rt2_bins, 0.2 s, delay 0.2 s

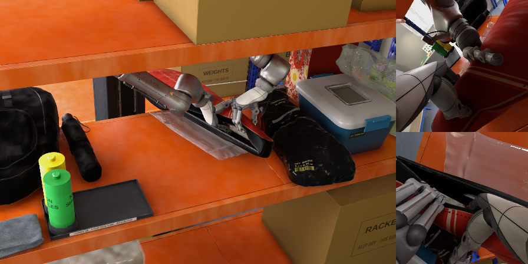R 659 -63 130, 33 93 -16, 5 -19 -98, 104, tips 8 -15 131, 15 110 135, 3 114 136, -12 116 131. L 735 -113 141, 14 -10 -98, 39 92 -3, 27, tips 12 -13 134, 25 -58 136, 7 -54 137, -11 -58 131. Base. Camera 1613 -1273 1064, -57 61 -55, 70 71 5

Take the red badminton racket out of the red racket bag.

0 128 128 128 128 128 128 0 128 128 128 128 128 128 128 128 128 128 128 128 128 128 128 128 128 128 229 128 130 128 128 128 128 128 128 128 128 128 128 128 128 128
